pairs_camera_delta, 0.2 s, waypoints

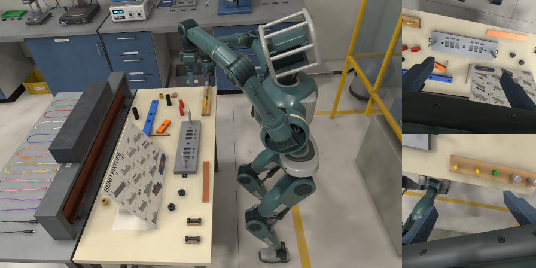R 44 -309 1648, 10 73 68, -35 -61 71, 110. L -31 -249 1251, 9 74 67, -11 68 -73, 110. Base. Camera 1099, -9 -74 -67

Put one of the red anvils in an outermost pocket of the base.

R: position x=+0 y=+0 z=-1 rotation rx=+0.0 ry=+0.0 rz=+0.0 | L: position x=+0 y=+0 z=-1 | base forward=+23 left=-23 turn_left=+1.1
